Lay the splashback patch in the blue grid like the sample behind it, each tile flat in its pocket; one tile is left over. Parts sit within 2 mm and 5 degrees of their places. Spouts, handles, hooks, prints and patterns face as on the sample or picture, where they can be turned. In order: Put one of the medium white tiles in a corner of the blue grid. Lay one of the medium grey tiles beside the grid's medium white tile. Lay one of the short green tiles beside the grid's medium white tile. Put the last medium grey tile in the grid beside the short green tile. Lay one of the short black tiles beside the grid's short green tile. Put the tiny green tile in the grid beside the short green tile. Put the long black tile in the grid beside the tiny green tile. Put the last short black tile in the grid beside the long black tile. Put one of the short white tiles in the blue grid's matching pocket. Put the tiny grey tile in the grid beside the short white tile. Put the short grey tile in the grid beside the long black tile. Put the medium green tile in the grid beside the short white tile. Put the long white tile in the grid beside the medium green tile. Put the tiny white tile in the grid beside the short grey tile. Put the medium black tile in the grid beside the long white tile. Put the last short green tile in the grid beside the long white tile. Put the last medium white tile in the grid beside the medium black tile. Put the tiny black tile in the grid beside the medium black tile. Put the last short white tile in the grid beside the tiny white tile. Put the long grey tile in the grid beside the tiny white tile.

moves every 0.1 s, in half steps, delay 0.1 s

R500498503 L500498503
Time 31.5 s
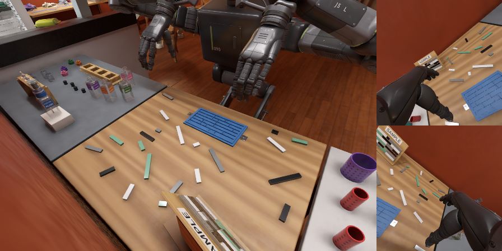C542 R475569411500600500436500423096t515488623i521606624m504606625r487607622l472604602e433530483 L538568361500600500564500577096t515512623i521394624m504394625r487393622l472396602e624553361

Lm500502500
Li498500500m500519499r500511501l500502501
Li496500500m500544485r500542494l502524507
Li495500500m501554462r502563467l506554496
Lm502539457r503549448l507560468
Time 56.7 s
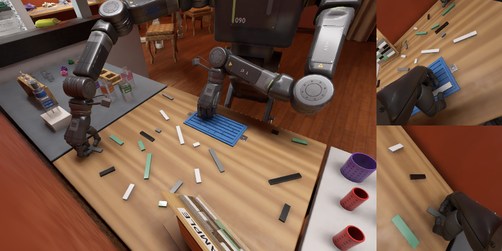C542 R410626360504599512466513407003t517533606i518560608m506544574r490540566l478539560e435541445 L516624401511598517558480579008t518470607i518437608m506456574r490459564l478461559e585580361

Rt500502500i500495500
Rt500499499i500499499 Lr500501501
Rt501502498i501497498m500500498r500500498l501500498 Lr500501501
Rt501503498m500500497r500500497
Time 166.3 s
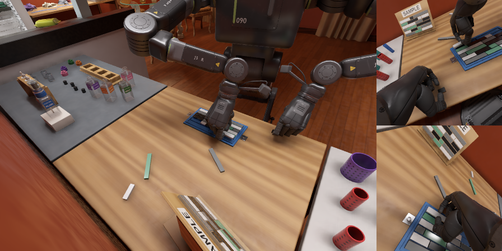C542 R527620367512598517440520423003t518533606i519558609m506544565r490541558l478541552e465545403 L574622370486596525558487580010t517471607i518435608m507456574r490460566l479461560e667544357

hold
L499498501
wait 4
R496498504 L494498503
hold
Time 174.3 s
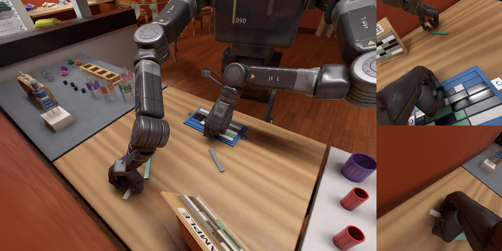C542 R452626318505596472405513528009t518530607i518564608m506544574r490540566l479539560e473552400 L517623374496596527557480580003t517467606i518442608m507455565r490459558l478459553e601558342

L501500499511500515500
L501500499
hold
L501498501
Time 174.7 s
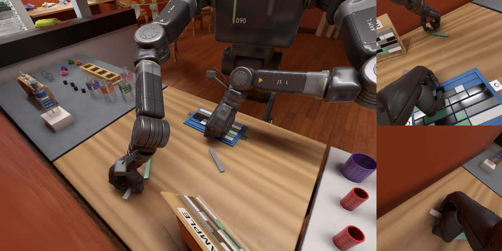C542 R453626318505596472405513528009t518530607i518564608m506544574r490540566l479539560e473552400 L517624374490594531559480579003t517467606i518442608m507455565r490459558l478459553e606560342

hold
L501498501501500501500
hold
hold
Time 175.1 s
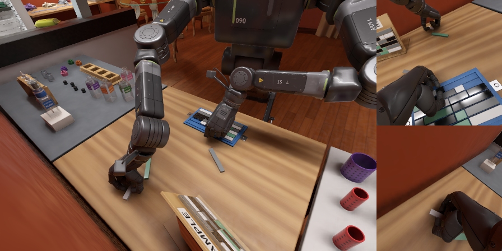C542 R453626318505596472405513528009t518530607i518564608m506544574r490540566l479539560e473552400 L517623374490594532559480578003t517467606i518442608m507455565r490459558l478459553e606560342

hold
Rt500505500i501495500 Lt500499500i500503499
Lt501500500i500501500
Ri501495500 Lt500501500i500499500
Ri500495500 Lt500502500i500498500
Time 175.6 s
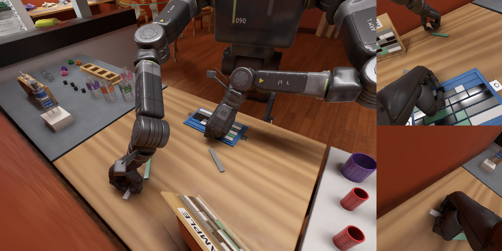C542 R453626318505596472405513528003t518534607i519560608m506544574r490540566l479539560e473552400 L517623374490594532559480578003t518467607i518442608m507455565r490459558l478459553e606560342

Rt500497500i500495500 Lt500503500i500496500
Rt500499499i500498499 Lt500502500i500495500m500501504r500500503l500500502
Rt500503497i500498497m500500497r500500497l500500498 Lm500501507r500500504l500500503
Ri500499498l501500497 Lm500501507r500501503l500501503
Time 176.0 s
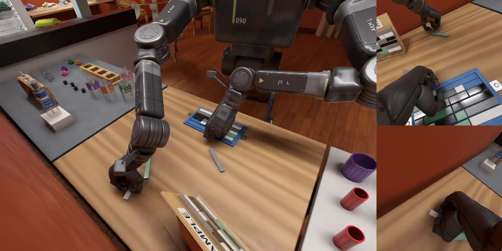C542 R453626318505596472405513528003t518533606i518558608m506544573r490540565l479539559e473552400 L517623374490594532559480578008t518470606i518437608m507456569r490459560l478459554e606560342

Rt500505498i500496499m500500497r500500497 Lm499500505r500500502l500500503
Ri501495499m500500497r500500497l501500497 Lr500500502l500500502
Ri501495498m500500497 Lr500500502l500500502
Rm500500497r500500497l500500498 Lm500500501r500500502
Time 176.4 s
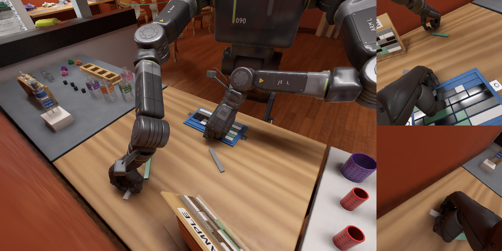C542 R453626318505596472405513528003t518534606i518558608m506544569r491540561l479539555e473552400 L517623374490594532559480578008t518470606i518436608m506456574r490459563l478460557e606560342

Li499501499r500500502
R501496501t500503498m500500497r499501498l500501498 Lt500501500i499499499r500500502
R501490501 L501490501l501501501
R500482503 L501482501r500501501
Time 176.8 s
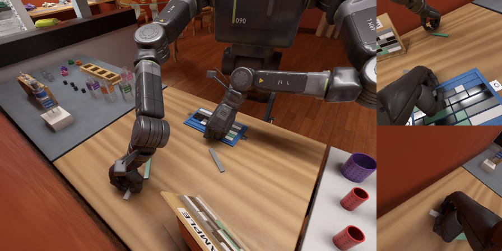C542 R453625318505596472405513528003t518533606i518558608m506544566r490540559l479540553e473552400 L518623374490594532559480578009t518470606i518436608m506457574r490459565l478460558e607560342

R502474514500496500500m500501499r500501499l500501499e470480512 L500476497499502499500
R506472527500490500500 L500474492497506497500
R512472551499480499500 L499474484494510497500
R519474573500474497500r500501499 L501480477494516497500
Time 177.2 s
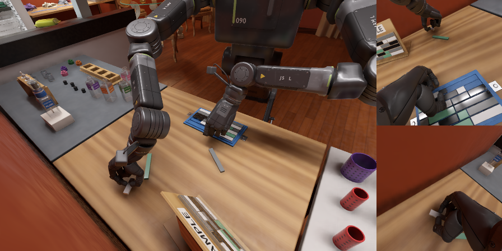C542 R454621323507596472403513521003t518533606i518558608m506545565r490541558l479541553e462548406 L518618372492595531561480577010t518471606i518435608m506457574r490460566l479461559e606556340

R526476593502466496500 L498488469493520496500
R538484609503458497500e416476592 L499494460492524494500e503464489
R549490618503452497500e424476595 L500498456490528495500e502464490
R558494621502448496500e439482593 L500498453490528495500
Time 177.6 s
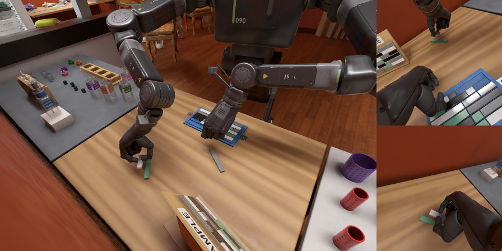C542 R462617344515596476401514494003t518533606i518558608m506545565r490542557l479541552e445543424 L517617364500597526573482566010t518471606i518435608m506457574r490460566l479461559e607549338

R566498618504448496500e450490587 L502498455489528494500
R574500612504448496500e463492575 L502496455487528495500
R581500608504446496500e474494563 L502498455489530497500
R587500602503446497500e481494550 L502498455489528497500
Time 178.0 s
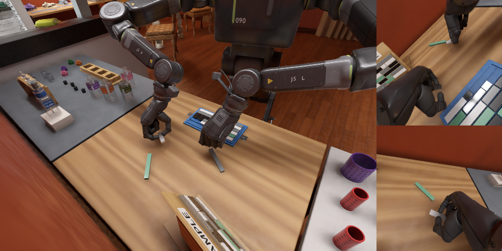C542 R479617371526596487413517454003t518533606i518558608m506545565r490542557l479541552e437541440 L517617353509598516586484549010t518471606i518435608m506457574r490460566l479461559e608543336

R590498594503450497500 L503500456489528497500
R590498583504452499500 L502504458489526500500
R582504568504460499500 L503510465492522500500
R569510553504468499500e504512493 L502512470492518500500
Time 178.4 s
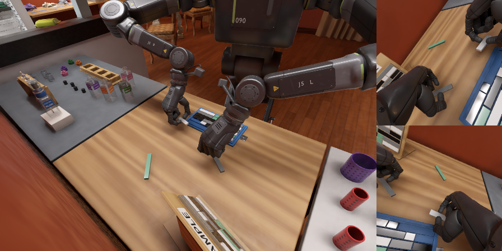C542 R494617386528596497429519432003t518533606i518558608m506545565r490542557l479541552e436543445 L518618345512599508592486536010t518471606i518435608m506457574r490460566l479461559e608541336

R552512536501476499500 L501512480494514500500
R533510521501484499500 L500510489496508501500
R517510512 L502508496497504500500
R508506506 L501506499
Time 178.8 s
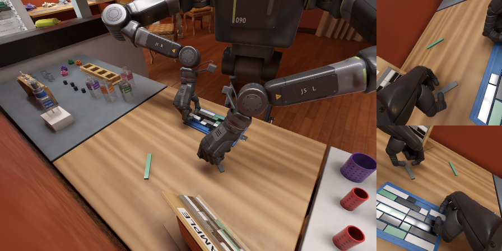C542 R502620391529596502438520424003t518533606i518558608m506545565r490542557l479541552e437545444 L517621342512599504595487530010t518471606i518435608m506457574r490460566l479461559e607541336

R503502503500500500500
L503500503
hold
hold
hold
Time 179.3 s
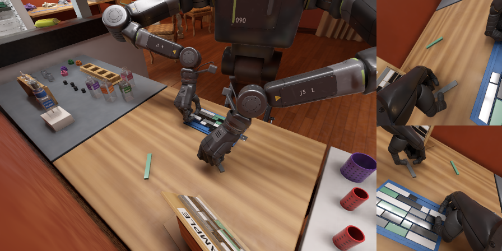C542 R502621391529596502439521424003t518533606i518558608m506545565r490542557l479541552e437545444 L517622342513599504595487530010t518471606i518435608m506457574r490460566l479461559e607541336

R501506501500502500500 L503506500
R500512503500504500500 L504512502
R500512503 L504514502
R503508503 L501512501
R504504502 L501508501
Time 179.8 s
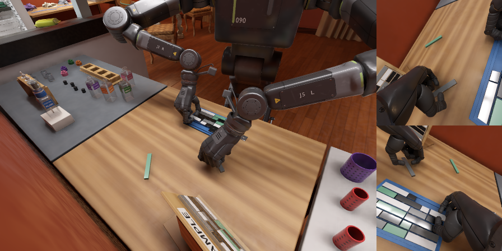C542 R502623392530596502437521425003t518533606i518558608m506545565r490542557l479541552e437547444 L518625342513599504595487530010t518471606i518435608m506457574r490460566l479461559e607543336

R504500499 L501506501
R503498497496500496500
R501498499493500493500
R500498500495500494500
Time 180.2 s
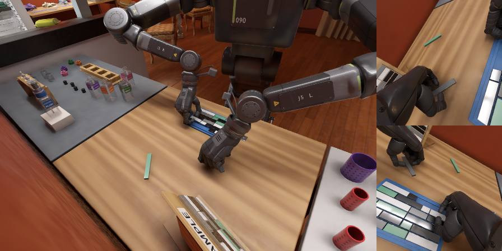C542 R503624391531595500438521425003t517533606i518558608m506545565r490542557l479541552e437547445 L518626342513599504595487530010t518471606i518435608m506457574r490460566l479461559e607544337

R500498500497500497500
R501498501499500499500
hold
hold
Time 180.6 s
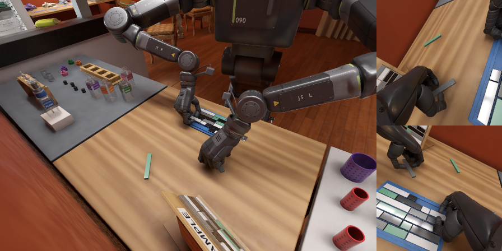C542 R502623391533594498438521424003t518533606i518558608m506545565r490542557l479541552e436547447 L518626342513599504595487530010t518471606i518435608m506457574r490460566l479461559e607544337

Rt500501500i500497499 Lt500495500i501505500
Rt500501500i500499500
Rt500499500i500501500 Li501505500
Rt500498500i500502500 Lt500498500i500505500
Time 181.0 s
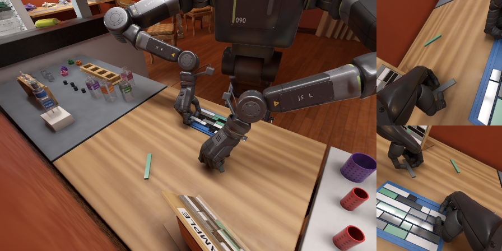C542 R502623391534594498438521424003t517533607i518558608m506545565r490542557l479541552e436547447 L518626342513599504595487530004t518467606i518439608m506457574r490460566l479461559e607544337

Rt500497500i500503500 Li500505500
Ri499505500m500499504r500499504l500499502 Lt500502499i500501499
Rt500499500m500499507l501498503 Lt500499498i500502498m500500498r500500498l500500499
Rm500499507l500499505 Lt501498498i501502498m500500497r500500497l500500497
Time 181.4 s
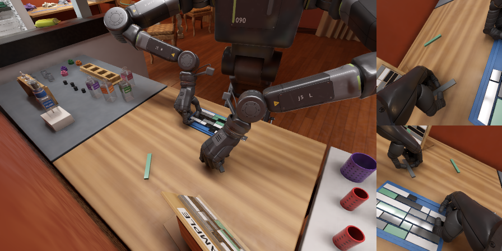C542 R502623391534594498438521424008t517530607i518562608m506544567r490541559l478540554e436547447 L518626342513599504595487530003t517467606i518442608m506457574r490460566l479461559e607544337

Rm500500505r500500502 Lt501497499i501504499m500500497r500500497
Rr500500502l500500503 Lt500497499m500500497r500500497l501499498
Ri500499499r500500502 Lm500500497r500500497l501499498
Rm500500501r500500502 Li500504498m500500497r500500497l500499498
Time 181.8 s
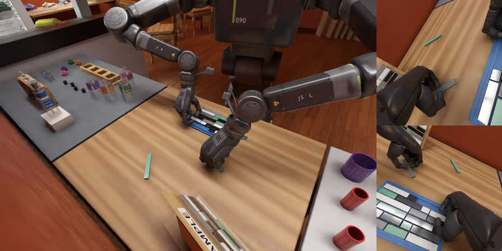C542 R502623391534594498438521424009t517530607i518564608m507544573r490541563l478539558e436547447 L518625342513599504595487530002t518467607i519442608m506457570r490460562l479460556e607544337

Rt500501500r500500502l500500501 Lm500500497r500500497l500500498
Rt500498500i500503500r500500502 L501498501
R501492501t499492500i499508500 L501490501m500500497r500499498l500499498
R500482503t499487501i499513500r500499501 L501482501
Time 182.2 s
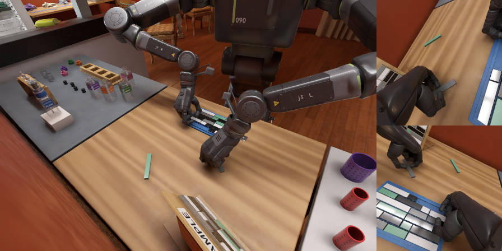C542 R502623391534594498438521424010t517529607i518565608m507543574r490541565l478539559e436547447 L518625342513599504595487530002t518467607i518442608m506456567r491460559l479460553e607544336

R491474505500496503500t498488502i498513501 L498476510500496500500
R478472509500490506500t499492501e487468521 L495472524500490500500t500496498m500499499r499498499
R457476521500478511500e481456547 L487470548501480499500e479494501
R434478532498468515500e477448581 L479472569502470496500e460500504
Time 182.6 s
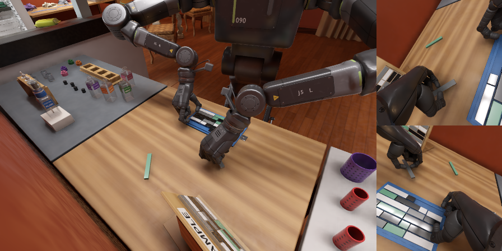C542 R499619392531595500441519421031t516516608i516579609m507543574r490540566l478539559e434541452 L517621345513599504593487534003t518467607i518442608m506456564r490458557l478458552e606542336

R411466542498460521500e480438620 L473478594502460496500e439514511
R398452549495454524500e490438651 L469488608502454496500e424528518
R395444549493452525500e511456673 L468492609502452496500e411532528
R402444547492452524500 L471496601503456494500e410534535
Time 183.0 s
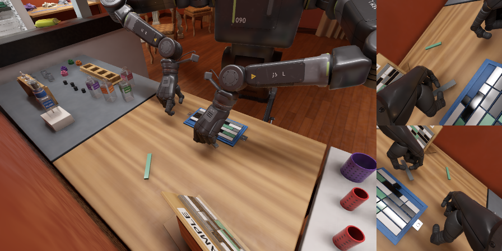C542 R480611401516599504465510407032t516515608i516580609m507543574r490540566l478539559e432530481 L511617365513599510579483559003t517467607i518442608m506456564r490458557l478458552e591547340

R418452541491460519500 L477502584503462494500e424532535
R435460530491468517500 L483510567503470497500e439530535
R455474520494478511500 L489512543501480499500
R473484512498486507500 L495512524501488499500
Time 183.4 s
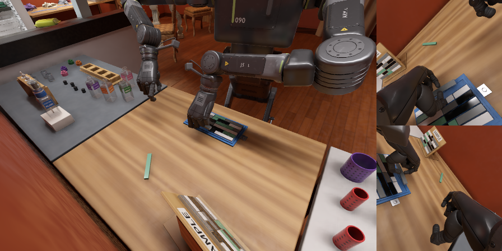C542 R463602409502600500489501401032t516515608i516580609m507543574r490540566l478539559e440529504 L506618381513598515561480576003t517467607i518442608m506456564r490458557l478458552e578553347

R488492505 L500510511
R497496500499498501500
L501502499
hold
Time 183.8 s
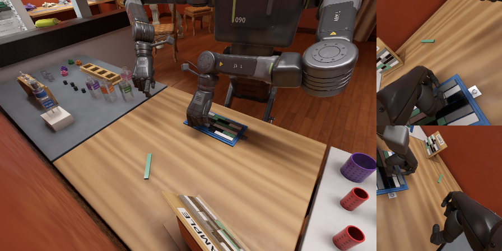C542 R460601410500600499493499400032t516515608i516580609m507543574r490540566l478539559e441529506 L506620384513598516558479578003t517467607i518442608m506456564r490458557l478458552e577554348

hold
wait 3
R503500497501500501500 L501498499
hold
hold
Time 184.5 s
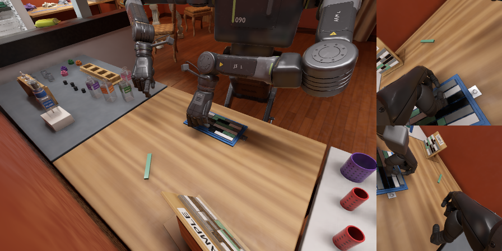C542 R460601410500600500493500400032t516515608i516580609m507543574r490540566l478539559e441529506 L506620384513598516559479578003t517467607i518442608m506456564r490458557l478458552e577554348

hold
L501500499496498504500
L501504499494498505500
L503508500496500504500
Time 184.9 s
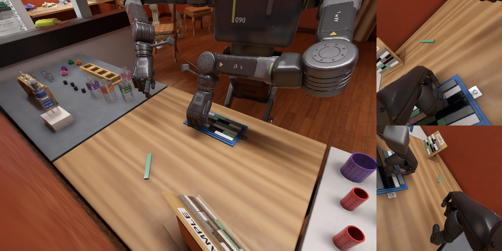C542 R460602410500600500493500400032t516515608i516580609m507543574r490540566l478539559e441529506 L506621383511598514558482579003t517467607i518442608m506456564r490458557l478458552e577555348

L503510500
L503508500
L503506500
L501504501
